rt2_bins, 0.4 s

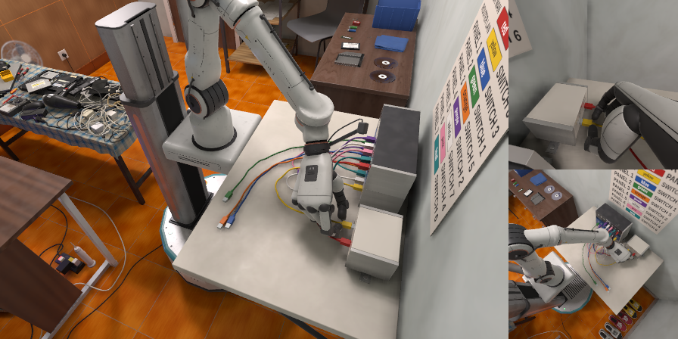R 575 -276 32, 50 -6 -86, -14 -99 -1, 4, tips 23 49 154, 25 85 157, 9 64 89, -15 62 80, -32 60 72. Base. Camera 557 -735 698, -29 62 -73, 93 37 -5

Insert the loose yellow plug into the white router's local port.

0 123 128 127 128 128 124 248 129 128 128 128 129 127 128 126 139 129 124 136 129 125 134 128 128 128
